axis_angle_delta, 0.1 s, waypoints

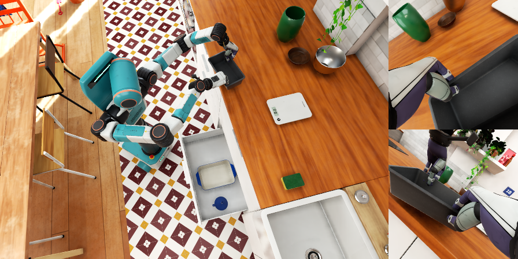R 454 417 915, 19 47 -86, 43 75 50, 0, tips 15 40 121, 21 54 121, 5 52 123, -13 52 120, -27 60 108. L 418 572 916, 2 -25 -97, -57 -80 20, 0, tips 15 -40 122, 21 -52 120, 4 -52 123, -12 -52 120, -27 -55 107. Camera 762 -306 2014, -24 31 -92, 85 52 -5

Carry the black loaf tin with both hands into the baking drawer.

right position: -4.8 -8.6 0.9; rotation: -0.15 0.09 -0.98 12.4; thumb: 0.8 4.0 -2.8; index: -0.1 -1.7 -0.8; middle: 0.0 -1.5 -0.9; ring: 0.1 -0.8 -0.4; little: 0.0 -0.4 -0.1
left position: -1.9 -8.2 0.5; rotation: -0.14 0.28 -0.95 11.9; thumb: 0.8 -4.1 -2.9; index: -0.2 2.0 -0.9; middle: 0.1 1.6 -0.9; ring: 0.1 0.9 -0.4; little: 0.0 -0.3 0.0
